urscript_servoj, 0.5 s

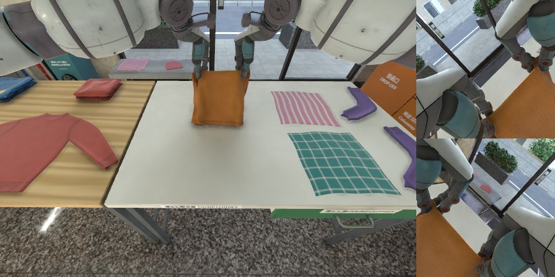R joints 126 44 -82 99 70 -69 40, 839 -125 998, 0 1 -100, 95 31 0, 2, tips 20 41 154, 30 62 155, 7 64 154. L joints 127 35 -84 97 67 -71 47, 837 32 995, 0 0 -100, -95 31 1, 1, tips 22 -43 154, 34 -65 155, 6 -65 155. Torso joints 328. Base. Head 0 48. Camera 245 0 1276, 67 0 -74, 0 -100 0
servoj([2.1920, 0.7732, -1.4297, 1.7346, 1.2170, -1.2101, 0.6985]) # right
rq_move(252) # right
set_thumb([0.020, 0.041, 0.154]) # right
set_index([0.030, 0.062, 0.155]) # right
set_middle([0.007, 0.064, 0.154]) # right
servoj([2.2188, 0.6168, -1.4699, 1.7013, 1.1747, -1.2457, 0.8250]) # left
rq_move(252) # left
set_thumb([0.022, -0.043, 0.154]) # left
set_index([0.034, -0.065, 0.155]) # left
set_middle([0.006, -0.065, 0.155]) # left
set_torso([0.328])
set_base([0.000, 0.000, 0.0000])
set_head([0.0026, 0.8384])

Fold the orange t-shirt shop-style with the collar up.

servoj([2.2253, 0.7262, -1.3990, 1.6355, 1.2599, -1.2422, 0.6313]) # right
rq_move(255) # right
set_thumb([0.025, 0.079, 0.138]) # right
set_index([0.028, 0.039, 0.144]) # right
set_middle([0.007, 0.054, 0.149]) # right
servoj([2.2488, 0.5775, -1.4385, 1.6008, 1.2205, -1.2673, 0.7487]) # left
rq_move(255) # left
set_thumb([0.025, -0.078, 0.139]) # left
set_index([0.028, -0.043, 0.145]) # left
set_middle([0.007, -0.053, 0.149]) # left
